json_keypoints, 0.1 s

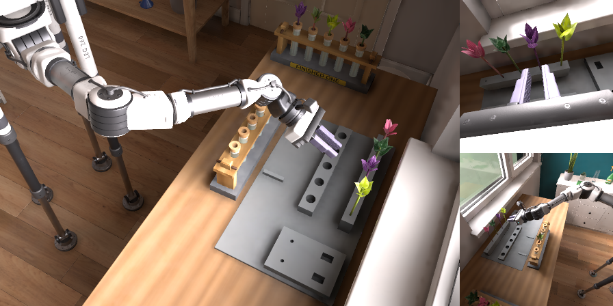R 880 466 977, 79 36 -49, 42 -91 0, 20. Base. Camera 1271 -163 1880, -47 37 -80, 60 80 1
{"arm": {"points": [785.4, 422.2, 1036.4, 871.8, 484.0, 977.1, 888.5, 447.6, 977.2]}, "base": [0.0, 0.0, 0.000]}

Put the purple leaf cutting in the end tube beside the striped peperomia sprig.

{"arm": {"points": [817.9, 438.8, 1004.2, 904.4, 500.6, 945.0, 921.2, 464.3, 945.2]}, "base": [0.1, 0.1, 0.000]}
